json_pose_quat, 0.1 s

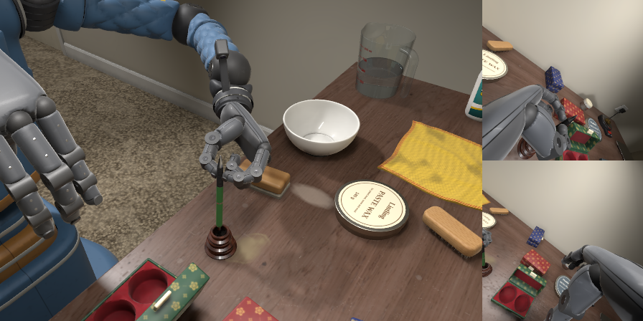R 597 -28 287, 0 0 -100, 100 0 0, 96, tips 17 -13 122, 29 106 124, 6 107 125, -18 107 121. L 631 177 142, 9 -97 -22, -95 -15 27, 0, tips 17 -34 108, 25 -55 109, 6 -44 69, -13 -42 61. Camera 921 -139 539, -48 60 -64, 79 61 -2
{"right": {"position": [0.597, -0.028, 0.287], "rotation": [0.000, -0.707, -0.707, 0.001], "gripper": 0.096, "thumb": [0.017, -0.013, 0.122], "index": [0.029, 0.106, 0.124], "middle": [0.006, 0.107, 0.125], "ring": [-0.018, 0.107, 0.121]}, "left": {"position": [0.631, 0.177, 0.142], "rotation": [0.480, 0.644, -0.442, 0.398], "gripper": 0.000, "thumb": [0.017, -0.034, 0.108], "index": [0.025, -0.055, 0.109], "middle": [0.006, -0.044, 0.069], "ring": [-0.013, -0.042, 0.061]}}

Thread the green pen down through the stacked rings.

{"right": {"position": [0.596, -0.028, 0.287]}, "left": {"position": [0.631, 0.176, 0.131], "rotation": [0.480, 0.643, -0.443, 0.399], "thumb": [0.017, -0.036, 0.107], "index": [0.025, -0.052, 0.107]}}
